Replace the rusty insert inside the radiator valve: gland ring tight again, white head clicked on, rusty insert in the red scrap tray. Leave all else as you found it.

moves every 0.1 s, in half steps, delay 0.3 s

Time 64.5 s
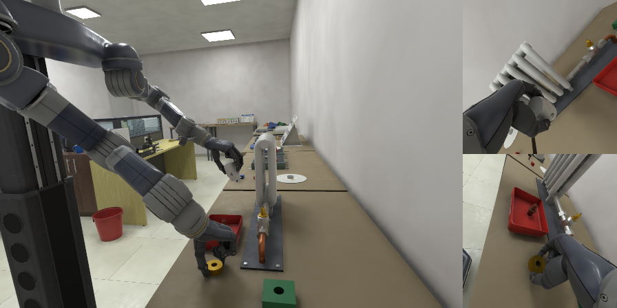C511 R483590378500600500565500576022t515521624i515571625m506543574r490540566l479540559e418524408 L496556470534594502412531536040t515481624i524426626m506426626r490457556l478458551e413484537

R498470499m500500497r500500497l501501498e504492508
R499480497m500500497r500500497l501501498
R497490497m500500497r500500497l501501498
Rm500500497r500500497l500500498
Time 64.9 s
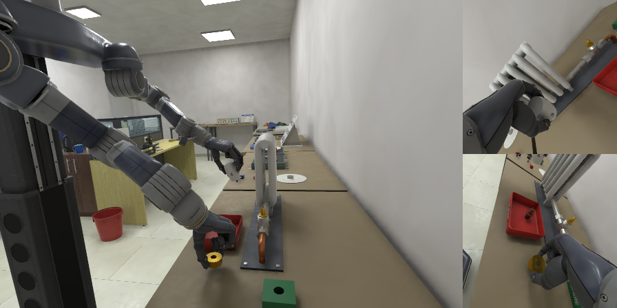C511 R483584378500600500565500576020t515522624i516570625m506543570r490540562l479540556e418522409 L496556470534594502412531536040t515481624i524426626m506426626r490457556l478458551e413484537

R498498499
Rm500500497r500501498l500500498
R498498499500498500500
R503488503500494500500
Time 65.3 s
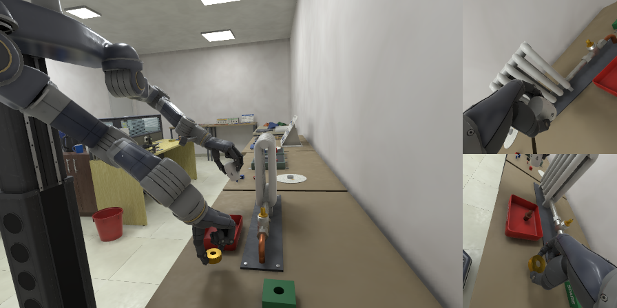C511 R483583378500600500565500576020t515522624i516570625m506544567r490540559l479541553e418521410 L496556470534594502412531536040t515481624i524426626m506426626r490457556l478458551e413484537

R510472508500490500500m500501498r499501499l500501499
R520448516500482500500
R528430521500474500500e535478498
R538428529500468500500t502517497r500502499e546470496
